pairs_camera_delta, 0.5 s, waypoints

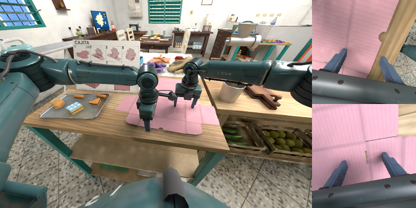R 147 5 549, 1 69 72, 99 9 -11, 80. L -26 73 458, 0 74 67, -16 66 -73, 76. Base. Camera 1190, 0 -77 -64

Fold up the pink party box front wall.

R: position x=+0 y=+17 z=+12 rotation rx=-1.1 ry=-1.0 rz=-0.9 grip=+1 | L: position x=-1 y=+1 z=+11 rotation rx=+3.2 ry=+1.2 rz=+0.1 grip=+13 | base forward=+0 left=+0 turn_left=+0.0
